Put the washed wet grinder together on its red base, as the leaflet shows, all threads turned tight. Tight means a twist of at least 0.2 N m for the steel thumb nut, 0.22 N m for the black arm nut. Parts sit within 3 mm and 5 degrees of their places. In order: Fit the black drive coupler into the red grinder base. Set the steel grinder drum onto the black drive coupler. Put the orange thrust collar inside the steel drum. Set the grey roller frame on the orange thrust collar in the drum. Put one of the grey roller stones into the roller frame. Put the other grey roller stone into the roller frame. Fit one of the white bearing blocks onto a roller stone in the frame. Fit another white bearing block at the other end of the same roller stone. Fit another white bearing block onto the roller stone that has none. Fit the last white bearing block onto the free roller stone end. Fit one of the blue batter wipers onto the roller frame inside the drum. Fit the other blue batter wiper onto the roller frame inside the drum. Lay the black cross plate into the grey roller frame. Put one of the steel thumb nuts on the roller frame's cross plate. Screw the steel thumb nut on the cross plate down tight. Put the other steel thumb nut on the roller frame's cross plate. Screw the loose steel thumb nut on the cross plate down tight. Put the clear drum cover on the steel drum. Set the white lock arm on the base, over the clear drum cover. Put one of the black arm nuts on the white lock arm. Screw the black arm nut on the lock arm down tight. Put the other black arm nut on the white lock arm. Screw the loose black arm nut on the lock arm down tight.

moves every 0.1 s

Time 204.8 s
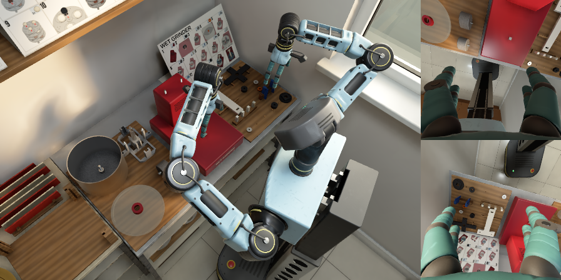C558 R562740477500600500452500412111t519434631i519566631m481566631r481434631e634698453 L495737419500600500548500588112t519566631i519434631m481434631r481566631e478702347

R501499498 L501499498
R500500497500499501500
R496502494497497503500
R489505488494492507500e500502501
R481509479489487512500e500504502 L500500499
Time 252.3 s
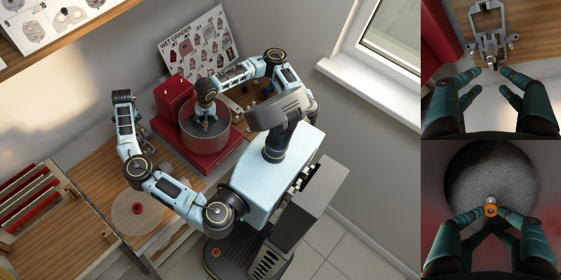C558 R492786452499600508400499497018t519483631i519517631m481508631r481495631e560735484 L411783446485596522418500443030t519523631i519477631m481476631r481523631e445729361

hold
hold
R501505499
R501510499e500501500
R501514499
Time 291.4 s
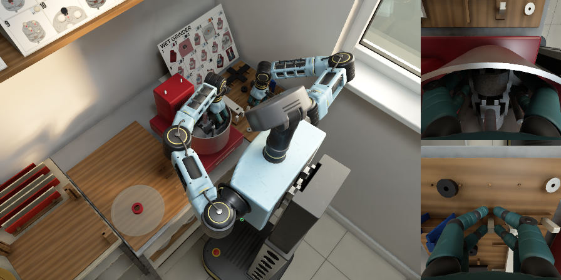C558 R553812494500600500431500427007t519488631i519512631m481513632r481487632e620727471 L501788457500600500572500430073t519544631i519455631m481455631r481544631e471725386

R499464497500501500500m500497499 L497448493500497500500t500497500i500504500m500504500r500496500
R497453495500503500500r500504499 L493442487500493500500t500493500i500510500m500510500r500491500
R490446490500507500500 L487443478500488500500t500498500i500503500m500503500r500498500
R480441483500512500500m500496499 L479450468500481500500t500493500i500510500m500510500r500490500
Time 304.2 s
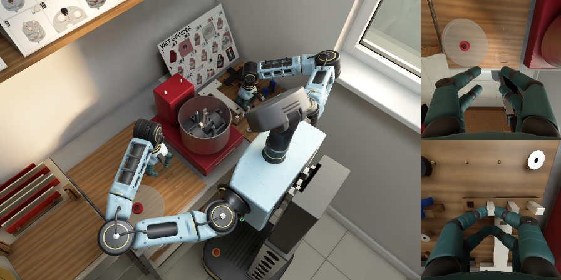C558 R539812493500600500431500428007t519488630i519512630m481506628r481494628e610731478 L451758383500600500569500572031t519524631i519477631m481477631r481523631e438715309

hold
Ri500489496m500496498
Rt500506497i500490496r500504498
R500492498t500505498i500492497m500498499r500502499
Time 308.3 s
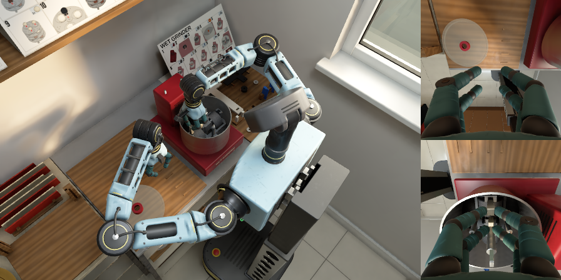C558 R482769436500600502427499569009t519487631i519513631m481510630r481490630e546712477 L451758383500600500569500572031t519524631i519477631m481477631r481523631e438716309

Rt500506498i500490496m500493497r500507497
Rt500507498i500489496m500492497r500508497
R501502499500500501500i500490496m500495498r500505498
R501504499t500505498i500492497m500498499r500502499
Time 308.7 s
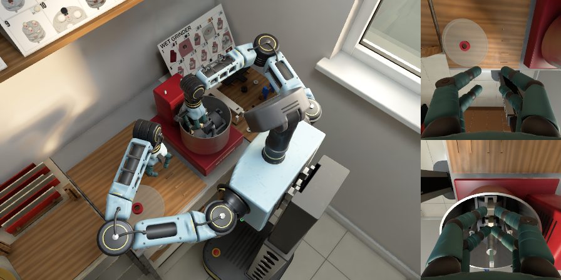C558 R482769436500600502427499569007t519488631i519512631m481506629r481494629e546712477 L451758383500600500569500572031t519524631i519477631m481477631r481523631e438716309

R501506499i500493498m500499500r500501500
R501506500499500501500t500503499i500494498m500501500r500499500
R501506499i500495498
R500506499m500501500r500499500
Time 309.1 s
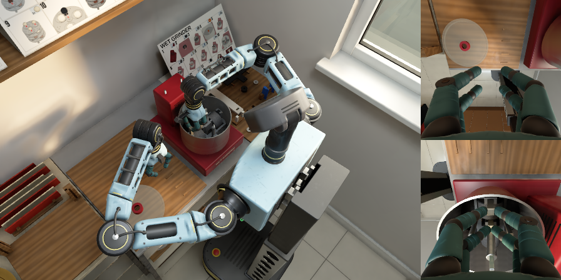C558 R481772436499600501427498569008t519488631i519512631m481508629r481492629e546713478 L451758383500600500569500572031t519524631i519477631m481477631r481523631e438716309

R500506499t500503499i500495498
R501506499
hold
Ri500494498
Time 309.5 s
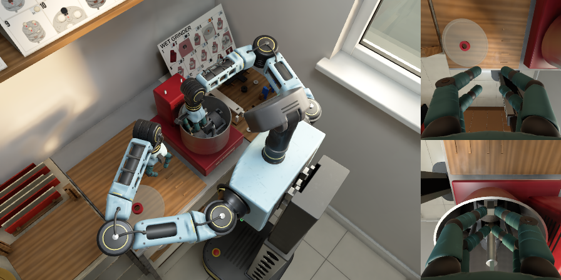C558 R481774436498600501427498569008t519488631i519512631m481508629r481492629e546714478 L451758383500600500569500572031t519524631i519477631m481477631r481523631e438716309

R501500500m500499500
hold
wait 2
R501506500
R502512500
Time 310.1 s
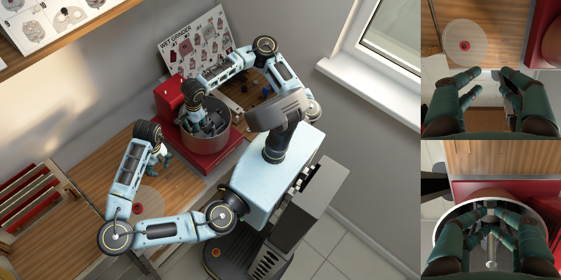C558 R481775436498600501427498569008t519488631i519512631m481507629r481492629e546714478 L451758383500600500569500572031t519524631i519477631m481477631r481523631e438716309

R502517500e497504499
R502516500i500495498m500501500
R501511500
hold
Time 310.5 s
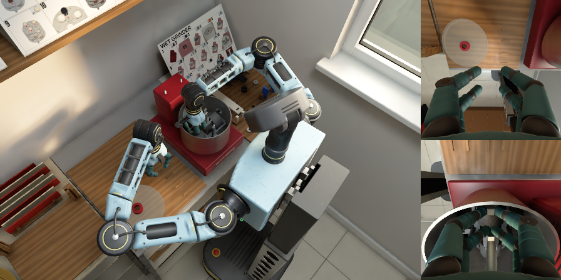C558 R481780436498600501427498569008t519488631i519512631m481508629r481492629e546716478 L451758383500600500569500572031t519524631i519477631m481477631r481523631e438716309

hold
Ri500494498m500499500r500501500
Rt500504499
hold
Rt500502499i500497499
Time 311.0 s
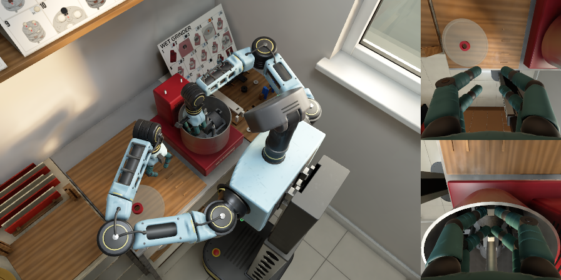C558 R481780436498600501427498569008t519488631i519512631m481508629r481492629e546716478 L451758383500600500569500572031t519524631i519477631m481477631r481523631e438716309

Rt500499500i500499500m500501500r500499500
Rt500497500i500502500m500503500r500497500
Rt500496500i500504500m500505500r500495500
Rt500493500i500508500m500508501r500492501
Rt500495500i500506500m500508501r500492501
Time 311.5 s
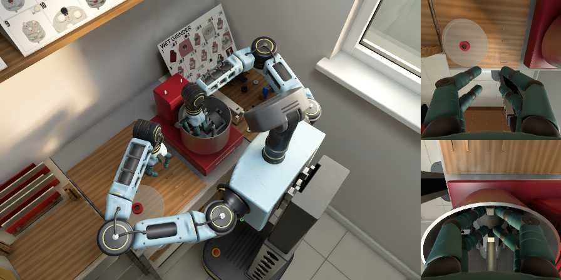C558 R481780436498600501427498569017t519483631i519516631m481512629r481488630e546716478 L451758383500600500569500572031t519524631i519477631m481477631r481523631e438716309

Rm500507501r500493501
Rm500505501r500495501
hold
hold
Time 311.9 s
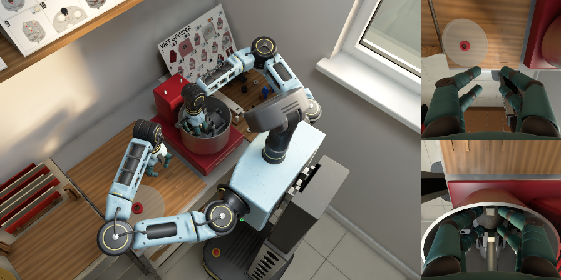C558 R481780436498600501427498569023t519480631i519520631m481519631r481481631e545716478 L451758383500600500569500572031t519524631i519477631m481477631r481523631e438716309

R501487499
R501472499
R502453500
R504442502500498500500
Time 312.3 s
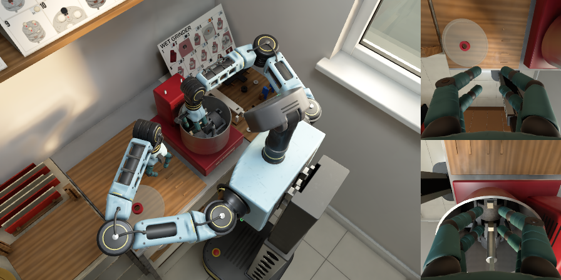C558 R481770436498600501427498569023t519480631i519520631m481520631r481481631e546713477 L451758383500600500569500572031t519524631i519477631m481477631r481523631e438716309

R513440509501491500500
R525446518501482499500e526482506
R539464527501472499500e540492513
R548481534500465498500e550503517
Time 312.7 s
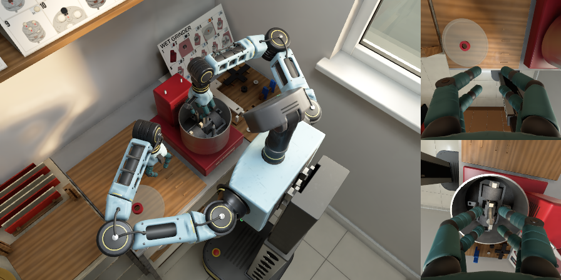C558 R490753442498600501414497551023t519480631i519520631m481520631r481481631e554707479 L451758383500600500569500572031t519524631i519477631m481477631r481523631e438716309

R553494538500461498500e555512517
R554499540500459498500
R554500540501459498500
R554501539501459498500
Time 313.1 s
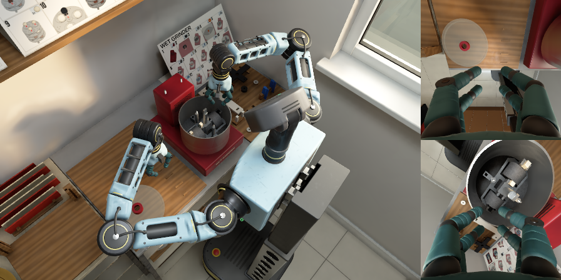C558 R507752456498600500400498506023t519480631i519520631m481520631r481481631e575712485 L451758383500600500569500572031t519524631i519477631m481477631r481523631e438716309

R554505539501459498500
R553513538500460498500
R548529534500464498500
R541545529501470498500
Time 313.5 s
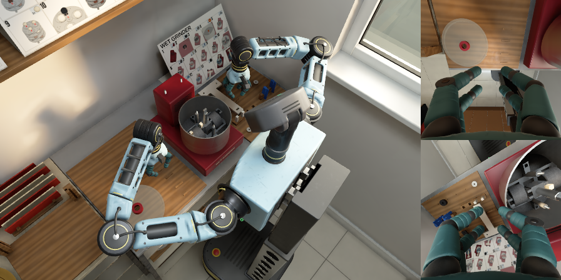C558 R524758468498600500408498462023t519480631i519520631m481520631r481481631e596719483 L451758383500600500569500572031t519524631i519477631m481477631r481523631e438716309

R533559523501476498500
R527566519501480499500
R524569516501482499500
R523569515501483499500
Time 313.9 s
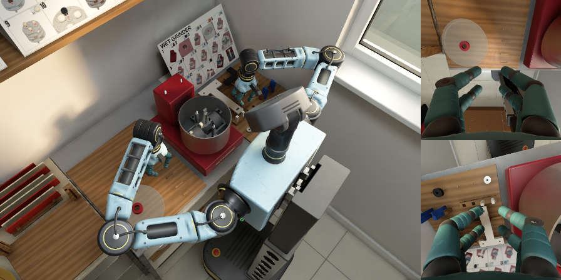C558 R533780475500600500420500441023t519480631i519520631m481520631r481481631e609726478 L451758383500600500569500572031t519524631i519477631m481477631r481523631e438716309

R522567514501484500500
R520562512500486500500
R514552508500490500500
R509539504
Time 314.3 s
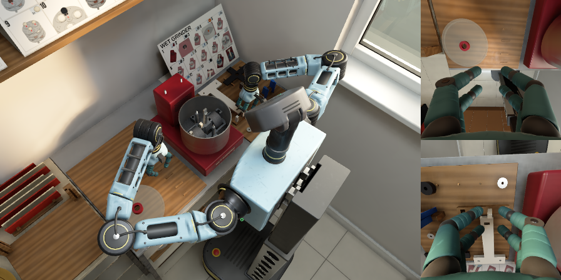C558 R539799479500600499429499430023t519480631i519520631m481520631r481481631e614729476 L451758383500600500569500572031t519524631i519477631m481477631r481523631e438716309

R504524501501498500500
hold
hold
hold
